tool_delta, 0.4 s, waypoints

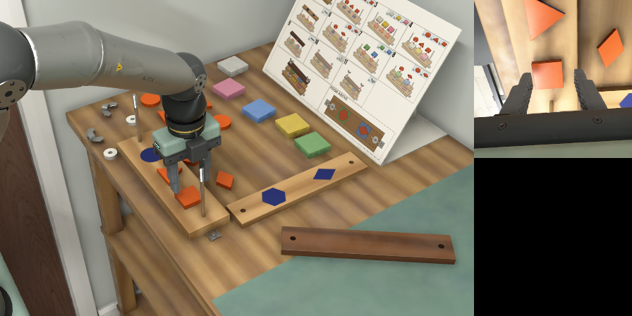R -89 780 855, 0 100 0, 84 0 54, 51. Camera 1662, 0 65 76, 100 0 0

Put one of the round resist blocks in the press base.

R606602491500511512511
